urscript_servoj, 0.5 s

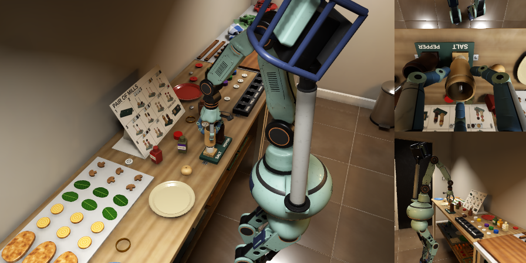R joints 21 6 137 5 31 -72, 284 -114 133, 0 0 -100, 69 72 0, 45, tips 0 -30 146, 26 15 147, -28 16 146. Torso joints 294. Base. Camera 86 1043 1088, 17 -76 -63, -98 -21 -1
servoj([0.3744, 0.0974, 2.3939, 0.0866, 0.5444, -1.2534])
rq_move(173)
set_thumb([0.000, -0.030, 0.146])
set_index([0.026, 0.015, 0.147])
set_middle([-0.028, 0.016, 0.146])
set_torso([0.294])
set_base([0.000, 0.000, 0.0000])

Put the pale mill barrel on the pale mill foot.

servoj([0.3737, 0.1184, 2.4074, 0.0917, 0.5096, -1.2586])
rq_move(200)
set_thumb([0.000, -0.015, 0.141])
set_index([0.006, 0.003, 0.138])
set_middle([-0.009, 0.005, 0.139])
